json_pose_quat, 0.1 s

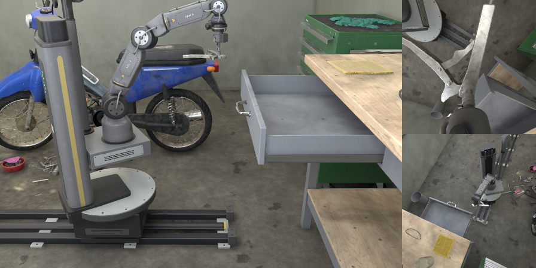R 469 -241 918, 0 -1 -100, 98 21 0, 0. Base. Camera -424 -1636 1282, 45 79 -41, 87 -50 -1
{"arm": {"position": [0.469, -0.241, 0.918], "rotation": [0.000, 0.629, 0.777, -0.003], "gripper": 0.000}, "base": [0.000, 0.000, 0.000]}

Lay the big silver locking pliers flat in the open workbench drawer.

{"arm": {"position": [0.469, -0.241, 0.919], "rotation": [-0.002, 0.629, 0.778, -0.003]}, "base": [0.053, -0.032, -0.092]}
